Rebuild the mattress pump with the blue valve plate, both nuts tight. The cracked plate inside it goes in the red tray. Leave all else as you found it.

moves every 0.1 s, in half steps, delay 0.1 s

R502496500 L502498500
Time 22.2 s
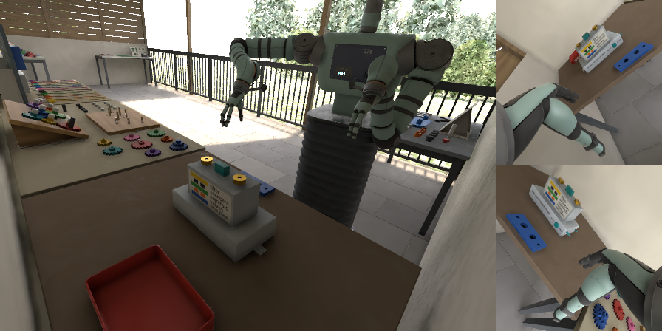C526 R490565466500600500444500417081t513490603i518589604m503590605e488502556 L586554421501600500556500583080t513510603i518411604m503411605e637569462

hold
Li501500500
L504496501m501500500
Li502500500m502500500
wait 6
Ri501500500
Rm501500500
Ri502500500m502500500
hold
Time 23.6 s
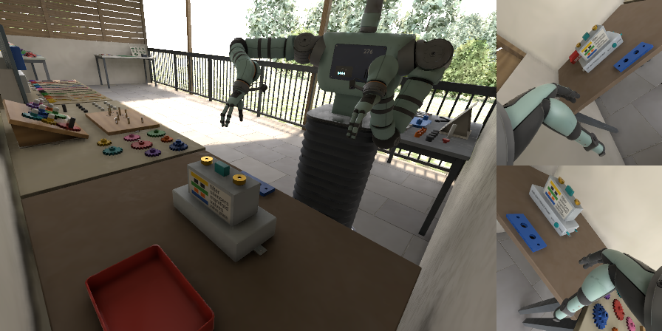C526 R490565466500600500444500417081t513490603i519589604m504590605e488502556 L586554421501600500556500583080t513510603i520411604m505411605e636568462

hold
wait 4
Le510500484
hold
hold
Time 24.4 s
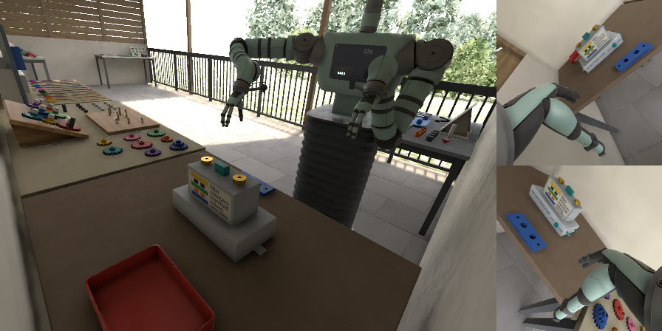C526 R490565466500600500444500417081t513490603i520589604m505590605e488502556 L586554421501600500556500583080t513510603i520411604m505411605e637568461

hold
hold
B504497500
B512490500
B522482500
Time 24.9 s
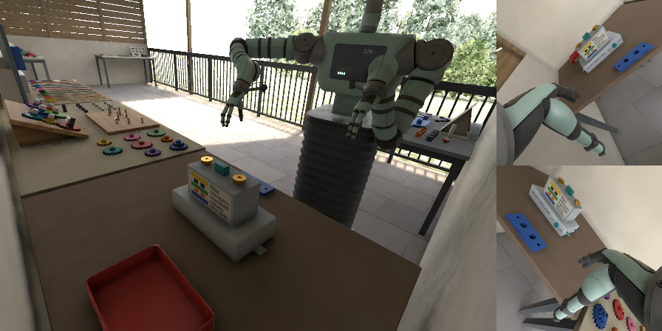C526 R490565466500600500444500417081t513490603i520589604m505590605e487502556 L586553421500600500556500583080t513510603i520411604m505411605e637568460

B530474499
B538468499
B543464499
B547461499
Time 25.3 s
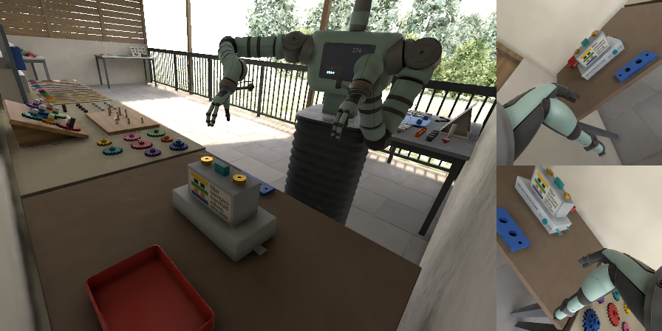C526 R474565461500600500444500417081t513490603i520589604m505590605e471503551 L570554416500600500556500583080t513510603i520411604m505411605e621568455

B548460499
B547461499
B544463499
B538467500
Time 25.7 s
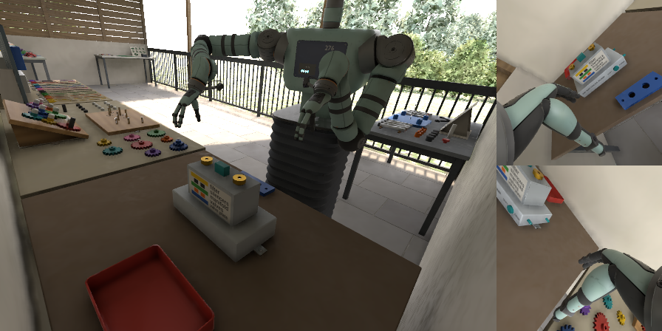C526 R446566454500600500443500418081t513490603i520589604m505590605e445502544 L542554409501600500557500582080t513510603i520411604m505411605e594568448

B532473500
B524481500
B514489499
hold
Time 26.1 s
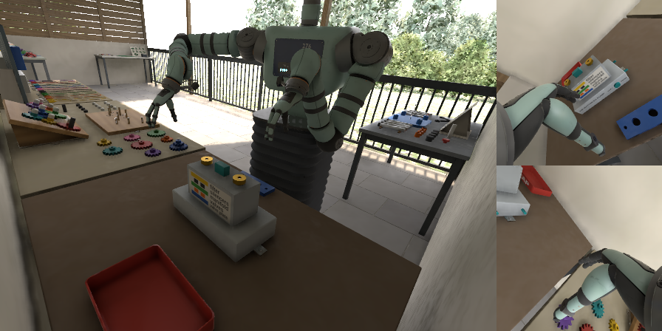C526 R428566449501600500443500418081t513490603i520589604m505590605e427502540 L523554404501600500557499582080t513510603i520411604m505411605e576569443

hold
hold
hold
hold
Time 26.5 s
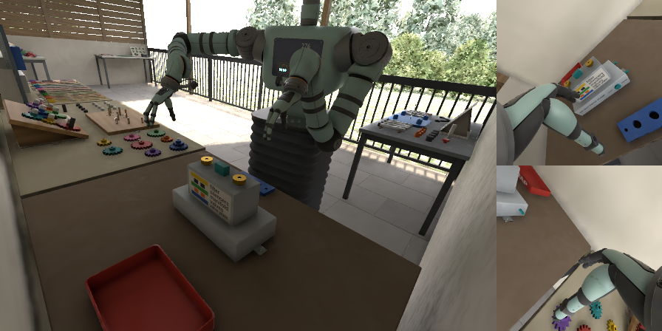C526 R428565449500600500443500418081t513490603i520589604m505590605e426502539 L524553404500600500557500582080t513510603i520411604m505411605e575569443

hold
hold
hold
R520492484500502500500t500501500i500497501m500499500 L499498487500508500500t500499500i500503501m500501500e514496466
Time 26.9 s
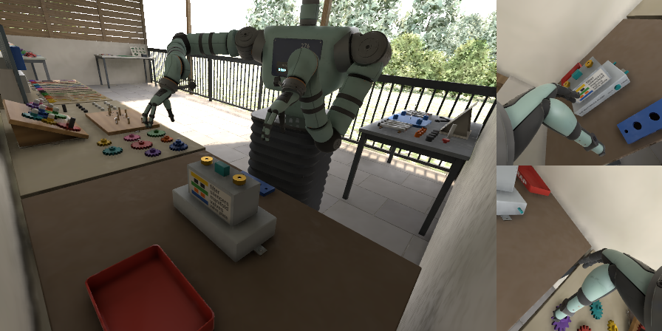C526 R427566449501600500443500418081t513490603i520589604m505590605e426503539 L522554403501600500557500582080t513510603i520411604m505411605e575568442

R533492462500506500500t500506501i500491501m500493500 L488500471500520500500t500494501i500509501m500507500e533490423
R544492440500508500500t500511501i500486501m500488500 L479504455500528502500t500489501i500514501m500512500e555478389
R555492426500510500500t500515501i500488500m500488500 L477506444502534502500t500485501i500512500m500512500e558466386
R563490419500512502500t500513500i500490500m500488500 L476504440502538500500t500487500i500510500m500512500
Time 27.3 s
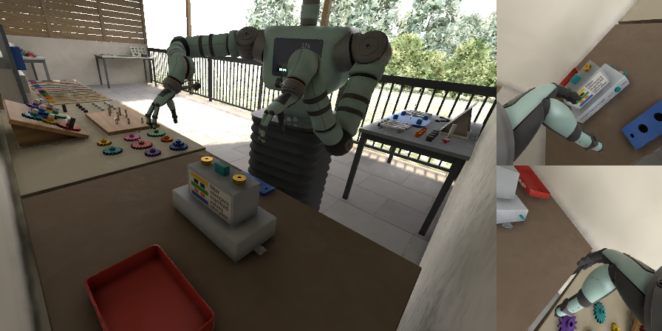C526 R433565441501600500440500420074t513495604i520580606m505583605e425508530 L520554398501600499567500574073t513505604i520420606m505417605e581566428

R565488420500512502500t500512500i500490500m500488500 L474502439500538502500t500488500i500510500m500512500
R564488424500512500500t500505500i500496500m500490500 L474500441499538504500t500495500i500504500m500510500
R562488423500510500500t500506500i500496500m500495500 L474500443499538504500t500494500i500504500m500505500
R562488421500510502500t500502500i500499500m500499500 L474502443500538502500t500498500i500501500m500501500
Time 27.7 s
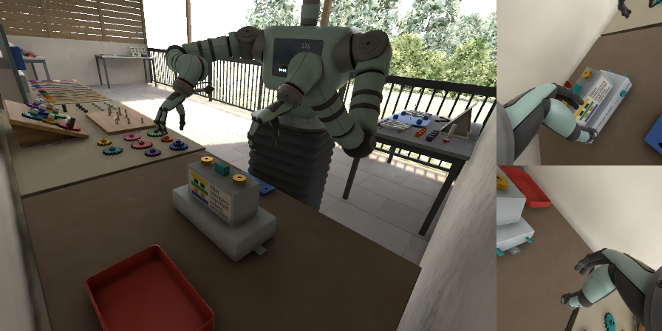C526 R446563423500600500433501426046t513510605i520568606m505569605e427516508 L514556384501600500585499552046t513490605i520432606m505431605e587559412

R563488419498512502500t500508499i500496499m500498499 L474504441500538502500t500492499i500504499m500502499
R562490421498512500500t500499500i500499500m500499500 L474504439500538502500t500501500i500501500m500501500
R562488421498512500500t500505500i500496500m500496500 L472504441500540502500t500495500i500504500m500504500
R562488421498510502500t500498500i500500501m500499500 L474504443498538502500t500502500i500500501m500500501e462464475
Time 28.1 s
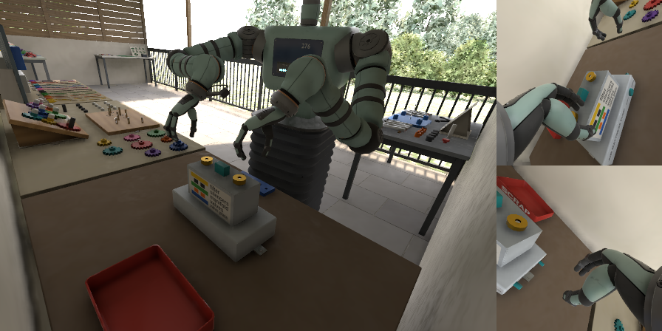C526 R459561405500600501427501432039t513514604i520565605m505566605e437518485 L507557371501600500597499526038t513486604i520435605m505434605e585551404

R562490423500510500500t500499500i500501500 L475502447498534502500t500501500
R559490427500510500500i500501500m500501500 L480500461500528502500i500499500m500499500
R554488432498510502500 L487500475500520502500
R542490448498508502500 L492498488
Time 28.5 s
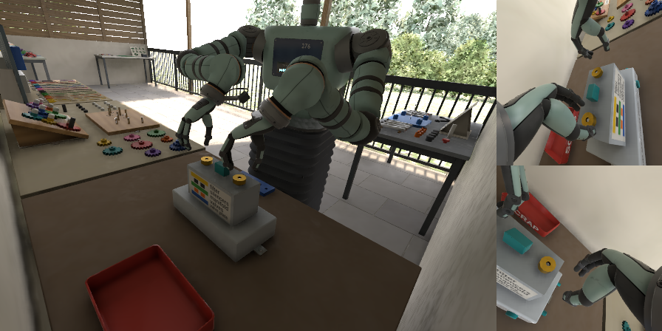C526 R473560387500600501421501438039t513513604i520566606m505565605e452517466 L502559359500600501600500500039t513487604i520435606m505434606e577543398

R528492467498506500500 L498496500498502502500
R513494486
hold
hold
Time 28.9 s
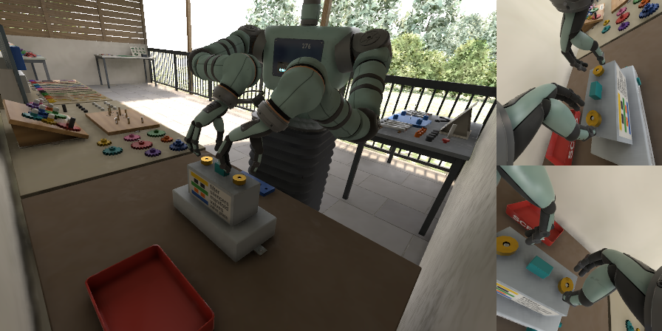C526 R480559379500600501418500442040t513513604i520565606m505565605e462515458 L501559358499600500600501496040t513487604i520435606m505435605e576542398

hold
R500498502
hold
hold
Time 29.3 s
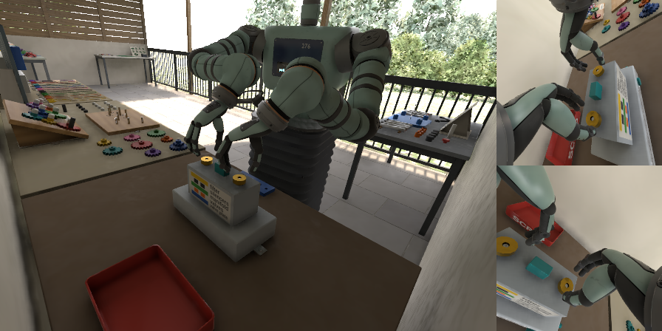C526 R479559379500600500418500442040t513513604i520565606m505565605e462515458 L501559358499600500600501496040t513487604i520435606m505435605e576542398

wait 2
R499496504
R499494506 L499494504
hold
L501494504
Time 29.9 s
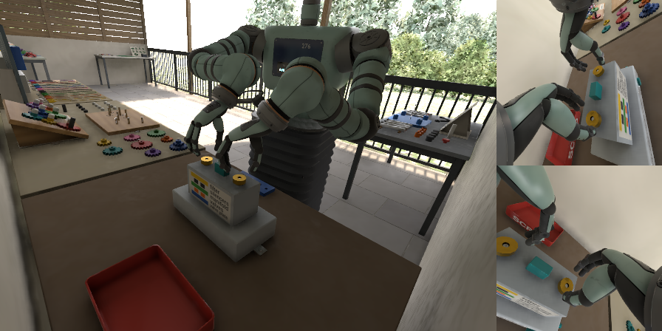C526 R479559379500600500419500442040t513513604i520565606m505565605e462515459 L501559358499600500600501496040t513487604i520435606m505435605e576542398

hold
hold
R499512504 L499512504
R499526504e502508502 L499528504
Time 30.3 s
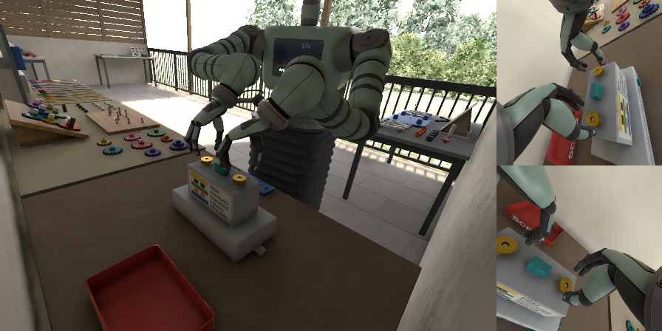C526 R479558379500600500419500442040t513513604i520565606m505565605e462515459 L501558358499600500600501496040t513487604i520435606m505435605e576542398

R499528504e502508502 L499530504
R499524504t500503500i500497500m500498500 L500522502t500497500i500503500m500503500
R501514504t500509500i500491500m500492500 L502512502t500491500i500509500m500509500
R499504504t500512500i500487500m500488500 L501504504t500488500i500513500m500512500
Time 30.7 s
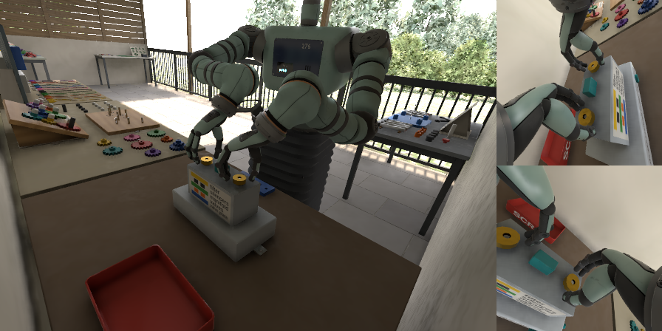C526 R479565379500600500418500442039t513513604i520565606m505565605e462517459 L501565358499600500600501496039t513487604i520435606m505435605e576544399

Rt500511500i500494500m500489500 Lt500489500i500506500m500511500
Rt500499500i500496500m500495500 Lt500502500i500506500m500506500
R500498502498498500500t501508498i499493498m500497498 Lt502484495i499509497m500507496
Rt502526490i498484495m500489494 Lt503470488i498516494m499514493
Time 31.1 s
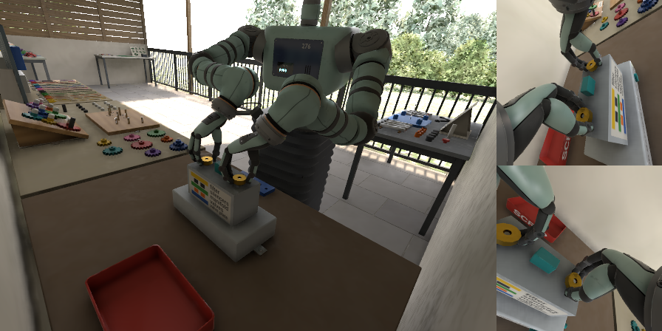C526 R479566379500600500419500442024t513520605i520557606m505556606e462518459 L501566358499600500600501496024t512481605i520444606m505444607e577544400

R501496504500500500500t505542479i497478491m499482490 Lt505462482i497519492m499517491
R501496504t506544475i497477490m499480490 Lt505467486i497516494m499514493
Rt505543475i496476489m499479489 Lt506467486i497518494m500515493
R499496504500498500500i497475489 L499496504500496498500t506466484i497519492m500517492
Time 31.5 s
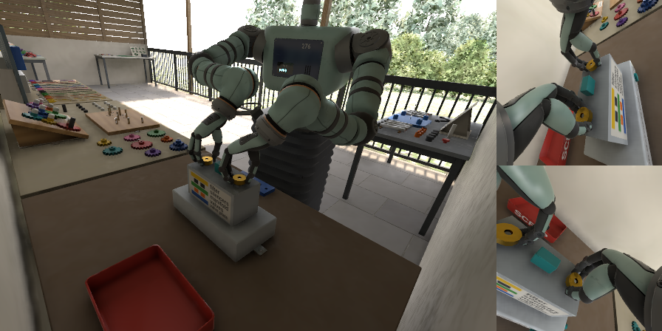C526 R479566379500600500419500441020t513522604i519555606m504555605e462518459 L501566358499600500600501496020t511478604i520445605m505445605e577544400

R496496507500484500500 L499496504500486498500t506463481i497522491m499519491
R496496507500470500500t507542476 L499496504500476500500t507460479i497523490m498520490
R497496505500464500500t504539479i495479491m502480490 L499496504500470500500t508460478
R497496503500462500500t501536482i494480492m502483492 L500496502498470500500t510461480
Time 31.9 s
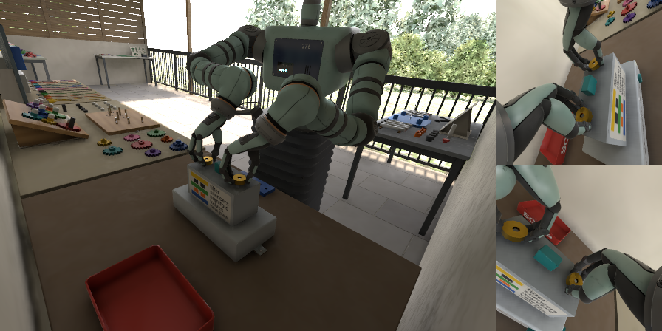C526 R479566379500600500427500432018t515523604i523554605m503554604e459518461 L501566358500600500600500505019t509478604i521446605m500446605e577546401

R499496504500460500500t499533485i494482493m503485494 L499494504498470500500t510463482i496522491m505515493
R499496504500460500500t497531486i495482493m504487494 L499494504500470500500t511465483i496521491m505513493
R500496502500462500500t494529488i496482493m501488495 L500496502500470500500t512467485i496519493m505513494
R502496502500462500500t491527489i497483494m500490495 L499496504500470500500t513470487i496518493m503513494
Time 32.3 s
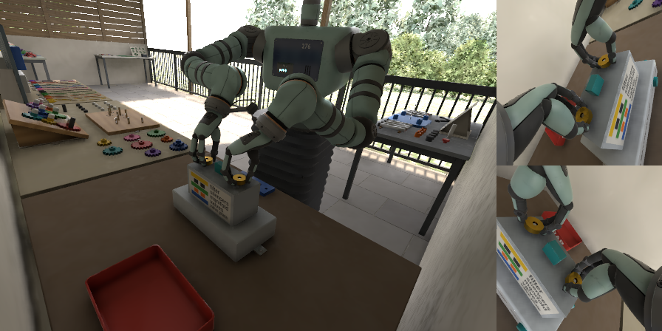C526 R479566379499600500449500414019t520523604i520555606m504553605e454518465 L501566358500600500596500528017t506477603i522446605m502447605e579548403

R501496504500460498500t489527490m500491496 L499494506500470500500t513473489i495516494m501512495
R501496504500460498500t489527489e482492515 L499496506500470500500t514475491i495516494m500511495
R501496504498460500500t488529488i499482493m501489495 L499496504500468500500t513476492i495515495m500511496
R499496504498460500500 L499496504500468500500t512477492i495514495e482508517
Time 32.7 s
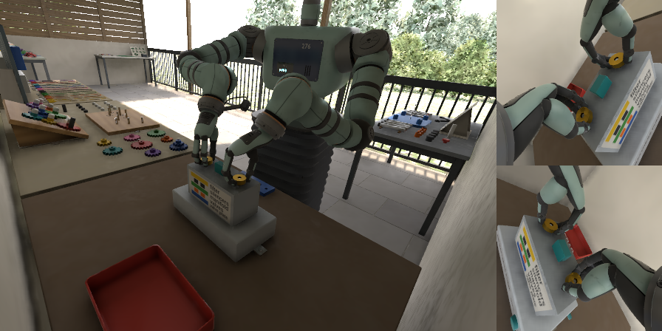C526 R479566379500600500475500403019t521523604i519555606m504553605e450517468 L501566358500600500587500549019t508477604i523447605m504445605e578551405

R499496504500460500500t490530487i497481493m501487494 L500496502500470500500t512477492m501512495
R495496503502462500500t496530487i496484494m500484493 L500496500500470500500t513476492
R494496501500462500500t500529487 L500496500498468498500t513475490i495514494m500514493e493498503
R492496500500462500500t503530487 L502496500498468498500t513472489i495516493m499515493e499494494
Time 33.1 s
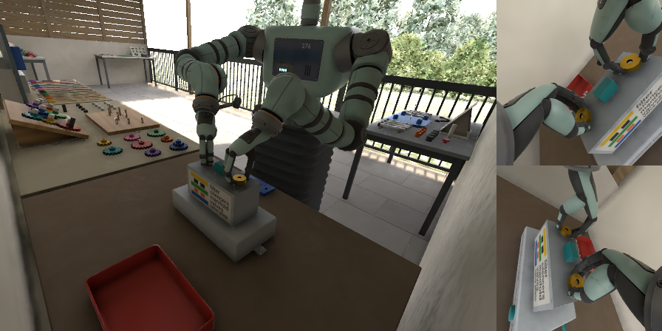C526 R480566379500600500505500400019t508523604i521553605m507557606e448517470 L500566358499600500574500567019t509478604i522447605m505444606e575552409

R492496500500462500500 L502496500500470500500t513472488
R492496500500462502500t503523492i497489496m498487495 L500496502500470500500t508477492i496514495m500512495
R494496501500462502500t501508498i499497499m499495499 L497496503500470500500t498492498i499506498m501503499e485496501
R494496501500464500500t499500500i500501500m500501500 L495496505500470500500t492501500i501502500m501497501e493490492
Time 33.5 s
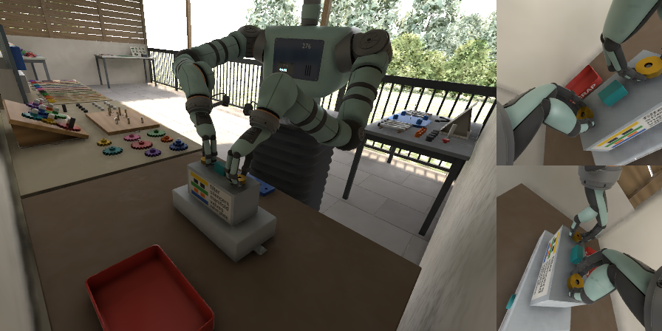C526 R480566379500600499534500406020t508522604i521552605m507556605e448517471 L501566358500600500557500582019t518477604i521444606m503447604e574552409

R494496501502464500500t499500500i500502500m501502500 L497496505500470500500t493502500i501501500m501496501e494488490
R496498501502466500500i499500500m501501500 L497496503500474500500t496500500e494488490
R498498502500484500500t499501500i499499500m500501500 L500498502500490500500t498500500i500500499
R500496502500506500500t499497499i500502499m500504500 L502498502500508500500t499503499i500496499m501496499
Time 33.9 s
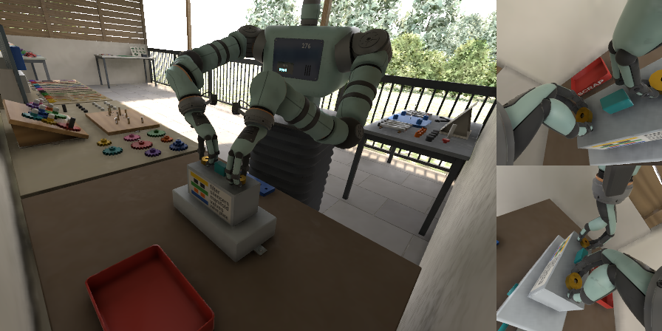C526 R479566379500600500558500419024t508520604i522556606m508558606e450518468 L500566358500600500537500593024t511480604i522444606m503442606e573550408

R501498504500522500500t502491500i500510499m499509500 L501496504500522500500t501509499i499487499m501489499
R501498504500530500500t503490500i500515499m499510500 L502496502500528500500t502511500i498486500m502486500
R501496504500532500500t504493501i498512500m498506500 L502496502500530500500t502507500i498491500m501492500
R502496502500532500500t503497500i498504500 L502496502500532500500i499498500m501498500
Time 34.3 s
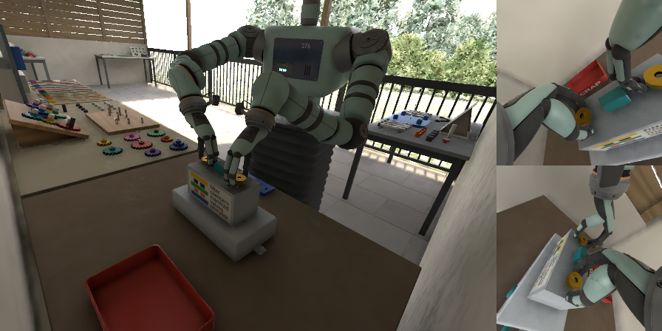C526 R479566379500600500547500412039t509514604i522565605m507566606e449518470 L500566358500600500549500587041t511487604i521434605m505433605e576550406

R502496502500532500500t502499500 L502496502500530500500m500502500
R502496500500532500500 L502498500500528500500
R502496502500530500500 L502498500500522500500
R502496502500528500500 L502496500500514500500
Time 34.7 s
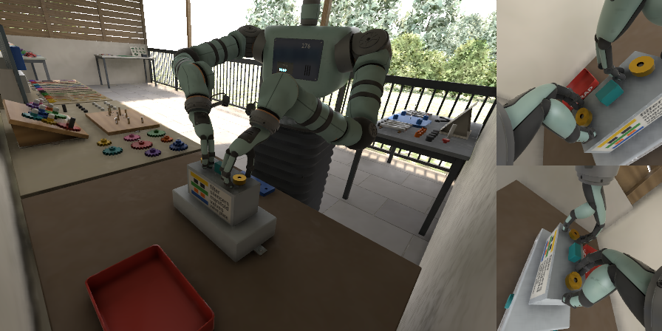C526 R479566379500600500524500403045t512511604i520569605m506568606e447516470 L500566358500600500567500574045t512490604i520432605m505432605e580549403

R502498502500522500500
R500498500500514500500 L498496502
R491496486500508500500 L480496500
R482496471 L464496496
